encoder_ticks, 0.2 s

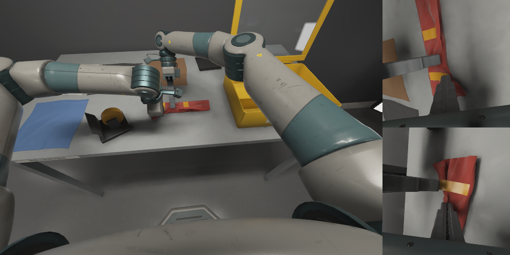R joints 89 -3 -106 44 -56 101 -44, 617 32 885, -53 0 -85, 85 -1 -53, 2. L joints 86 29 -95 123 -123 89 6, 584 81 900, 44 0 -90, -90 0 -44, 0. Torso joints 671. Base. Head -6 54. Camera 129 -6 1386, 58 -6 -82, -10 -100 0
3059,2015,846,2549,1405,3193,1550,2,3031,2377,970,3450,654,3056,2114,0,671,0,0,2048,1984,2667

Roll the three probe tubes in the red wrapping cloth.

3062,2015,846,2549,1406,3195,1551,0,3032,2375,960,3440,657,3044,2111,0,668,0,0,2048,1983,2667
